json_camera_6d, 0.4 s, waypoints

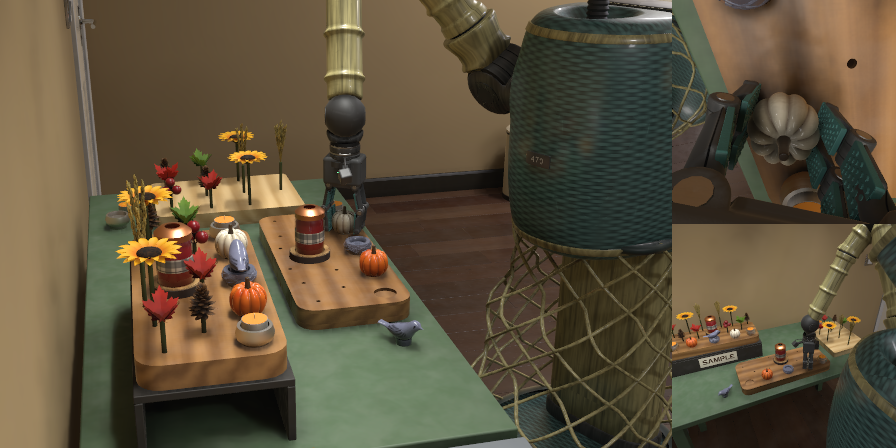R 18 -5 1942, 0 93 36, -96 -10 27, 52. Camera 746, 0 -94 -35
{"arm": {"position": [0.018, -0.005, 1.942], "rotation": [-0.286, 0.345, -0.894, -0.958, -0.103, 0.266], "gripper": 0.052}}

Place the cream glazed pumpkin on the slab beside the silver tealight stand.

{"arm": {"position": [0.018, -0.003, 1.943], "rotation": [-0.286, 0.345, -0.894, -0.958, -0.103, 0.267], "gripper": 0.068}}
